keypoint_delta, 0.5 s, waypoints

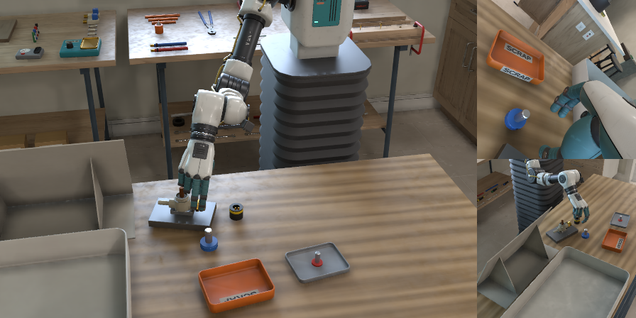R -96 823 1110, -14 99 -6, -7 -7 -99, 49, tips 15 15 124, 24 79 125, 7 79 125, -10 40 66, -21 39 60. Base. Camera 945, 0 54 84, 100 0 0

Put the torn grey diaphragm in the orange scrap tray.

R479508588420480428510484464t500500500i500501500m500500500r500500500l500500500 B500500500
